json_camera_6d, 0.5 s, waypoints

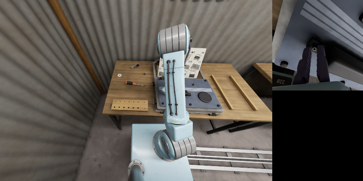R 260 10 773, 0 57 82, 73 -56 39, 13. Base. Head 0 55. Camera 741, 0 -57 -82
{"arm": {"position": [0.260, 0.010, 0.773], "rotation": [-0.685, -0.597, 0.418, 0.729, -0.563, 0.389], "gripper": 0.013}, "base": [0.000, 0.000, 0.000], "head": [0.000, 0.961]}

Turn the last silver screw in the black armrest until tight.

{"arm": {"position": [0.252, 0.008, 0.774], "rotation": [-0.935, 0.294, -0.200, -0.355, -0.765, 0.537], "gripper": 0.013}, "base": [0.000, 0.000, 0.001], "head": [-0.003, 0.959]}
